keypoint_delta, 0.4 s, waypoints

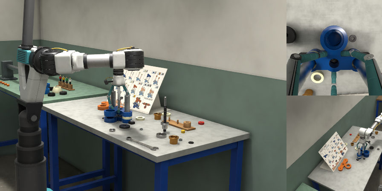R -133 588 2387, 0 100 0, -12 0 99, 50, tips 0 -26 198, 23 12 199, -37 20 199. Base. Camera 644, 0 21 98, 100 -1 0

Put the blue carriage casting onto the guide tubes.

R500497500501499494499499505t500497500i503502500m498502500 B500500500
